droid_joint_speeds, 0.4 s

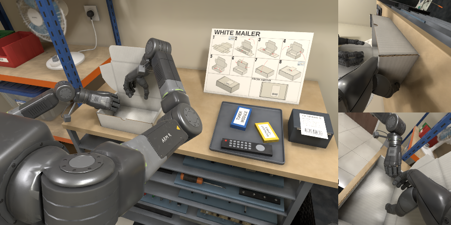R joints 67 10 -43 63 75 -88 -49, 556 -9 974, 0 0 -100, 2 100 0, 54, tips 15 12 124, 21 81 125, 4 81 125, -13 82 122, -27 84 109. L joints 38 36 -40 97 60 -50 -68, 560 138 875, 66 2 -75, -3 100 0, 10, tips 14 -36 123, 21 -61 124, 5 -61 125, -13 -61 121, -27 -62 109. Torso joints 308. Base. Camera -97 -415 1470, 72 31 -62, 34 -94 -7

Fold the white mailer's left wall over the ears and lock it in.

[0.00, 0.00, 0.00, 0.00, 0.00, 0.00, 0.00, 0.43, 0.000, 0.000, 0.000, 0.000, 0.000, 0.000, 0.000, 0.000, 0.000, 0.000, 0.000, 0.000, 0.000, 0.000, 0.000, 0.00, 0.00, 0.00, 0.00, 0.00, 0.00, 0.00, 0.80, 0.002, 0.013, 0.003, 0.000, -0.006, 0.002, 0.000, -0.006, 0.002, 0.000, -0.007, 0.000, 0.000, -0.011, 0.000, 0.000, 0.000, 0.000, 0.000]
